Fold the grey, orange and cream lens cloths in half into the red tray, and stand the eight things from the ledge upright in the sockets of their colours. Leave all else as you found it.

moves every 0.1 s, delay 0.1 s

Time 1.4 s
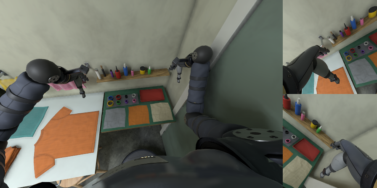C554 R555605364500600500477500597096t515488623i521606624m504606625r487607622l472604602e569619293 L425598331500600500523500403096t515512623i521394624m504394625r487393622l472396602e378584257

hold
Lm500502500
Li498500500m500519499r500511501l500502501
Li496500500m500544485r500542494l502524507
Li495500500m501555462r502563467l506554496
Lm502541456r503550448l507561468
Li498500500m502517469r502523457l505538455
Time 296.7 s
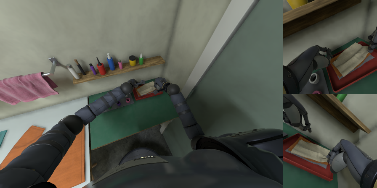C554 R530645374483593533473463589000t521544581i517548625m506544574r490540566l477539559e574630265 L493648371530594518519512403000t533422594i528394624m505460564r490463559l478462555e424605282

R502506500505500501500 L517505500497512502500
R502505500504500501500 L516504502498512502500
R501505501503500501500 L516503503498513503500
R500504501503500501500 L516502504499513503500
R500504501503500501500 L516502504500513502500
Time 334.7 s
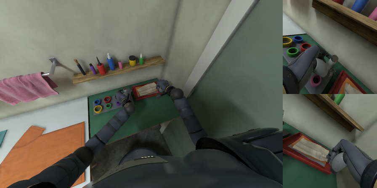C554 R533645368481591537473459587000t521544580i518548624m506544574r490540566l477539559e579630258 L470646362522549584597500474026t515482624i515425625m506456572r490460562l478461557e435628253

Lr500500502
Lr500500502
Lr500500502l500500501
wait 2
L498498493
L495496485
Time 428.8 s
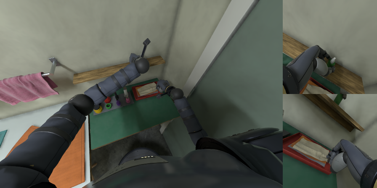C554 R533645368481591537473459587000t521544580i518548624m506544574r490540566l477539559e579630258 L501593390542554572586500450013t515473624i516436625m507456565r490459558l479460552e439586297

L489495476500498500500e482501497
L486497471499498500500e481507494
L485498470499497500500e482508493
L485500471500496500500e485508493
L485501473500495500500
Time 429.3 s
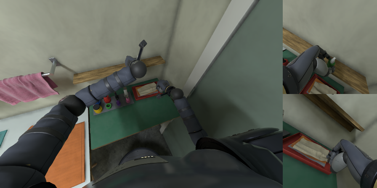C554 R533645368481591537473459587000t521544580i518548624m506544574r490540566l477539559e579630258 L495590378539555574588500453013t515473624i516436625m507455563r490458556l478459551e430587295

L485503473500494500500e492515490
L484504473500494500500
L483505474500493500500
L482505476500493500500
L482506478500494500500
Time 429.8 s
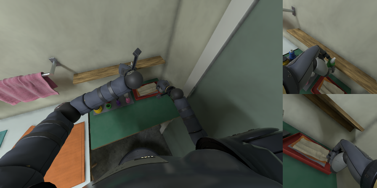C554 R533645368481591537473459587000t521544580i518548624m506544574r490540566l477539559e579630258 L486592363532554578593500463013t515473624i516436625m507455563r490458556l478459551e424593290

L481507480500494500500
L479508482500493500500e489505492
L479509483500492500500e489505492
L478510484500492500500e490509489
L478513484500492500500e494518484
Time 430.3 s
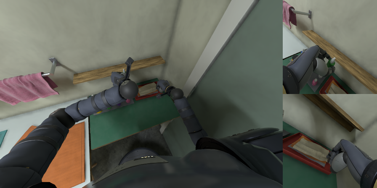C554 R533645368481591537473459587000t521544580i518548624m506544574r490540566l477539559e579630258 L475596353522554581597500474013t515473624i516436625m507455563r490458556l478459551e418597286

L477515484500492500500e499529475
L477516484500492500500e503532471
L477517485500492500500e502528471
L478518485500492500500e499522473
L479519486500492500500t502490498i500509498r500499500l500499500e501521473
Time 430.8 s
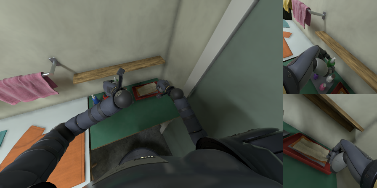C554 R533645368481591537473459587000t521544580i518548624m506544574r490540566l477539559e579630258 L462603345510554583599499489013t515473624i516436625m507455563r490458556l478459551e417610273

L480520488500492501500e504522471
L481521489500492501500e508523469
L483521489500492500500e509521469
L484521490500493500500e509517472
L485522492500493500500e510515472
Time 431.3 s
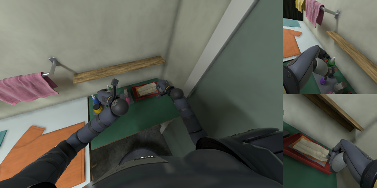C554 R533645368481591537473459587000t521544580i518548624m506544574r490540566l477539559e579630258 L451614338498555584600499503013t516473624i515435626m507455563r490457556l478458551e419622257

L485524494500493500500e514515471
L486526495500494500500e517515470
L487527496500494500500e517513473
L489528497501494500500
L491529498501494500500
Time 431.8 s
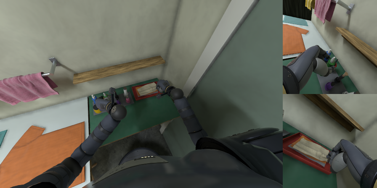C554 R533645368481591537473459587000t521544580i518548624m506544574r490540566l477539559e579630258 L443627335488555583599499514013t516473624i515435626m507455563r490457556l478458551e426630242

L493530500500495500500
L495528501
L497524501
L499519501t500491498i502511497
L500512500
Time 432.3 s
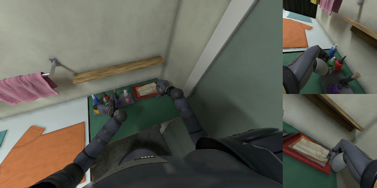C554 R533645368481591537473459587000t521544580i518548624m506544574r490540566l477539559e579630258 L439642335483554582598499521013t516473624i515435626m507455563r490457556l478458551e428631237

hold
hold
hold
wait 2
L500499501
hold
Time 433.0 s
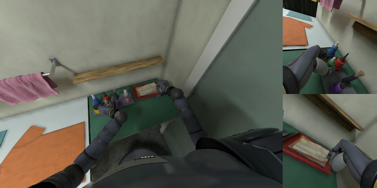C554 R533645368481591537473459587000t521544580i518548624m506544574r490540566l477539559e579630258 L439645335483555582598499521013t516473624i515436626m507455563r490457556l478458551e428631236

hold
hold
Le496499502
L499500499
L498502499
L499504499
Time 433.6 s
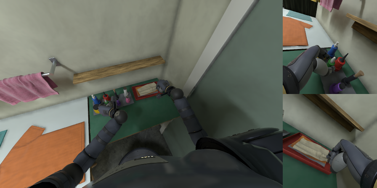C554 R533645368481591537473459587000t521544580i518548624m506544574r490540566l477539559e579630258 L439645335483554582598499521013t516473624i515436626m507455563r490457556l478458551e427631237

L500504500
L500504500t499490498
L500505500
L500505500
L500504500
